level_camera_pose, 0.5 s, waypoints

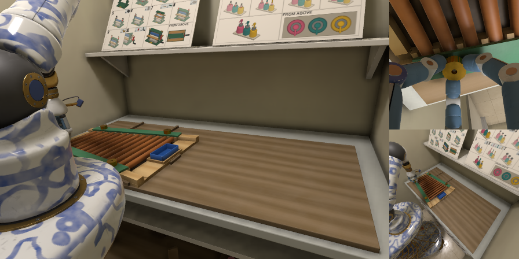R -473 289 795, 0 100 0, 20 0 -98, 22, tips 0 -19 146, 16 9 146, -17 8 146. Base. Camera 1147, -2 32 95, 100 5 0
R382572449500600500520500402022t500500500i500500500m500500500 B500500500

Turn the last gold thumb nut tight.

R382572449500600500423500437007t500507498i492495496m509497497
